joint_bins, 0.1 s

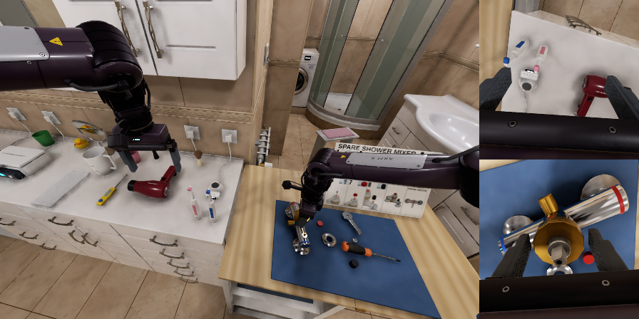R joints 99 39 -127 89 -58 7 -110, 510 -245 110, 0 0 -100, 94 -34 0, 68. L joints 144 35 -133 101 -76 39 144, 486 225 401, 0 0 -100, 0 100 0, 110. Torso joints 834. Base. Camera 141 -1 733, 75 0 -66, 0 -100 0

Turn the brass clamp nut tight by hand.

128 128 128 128 128 128 127 64 128 128 128 128 128 128 128 255 128 128 128 128
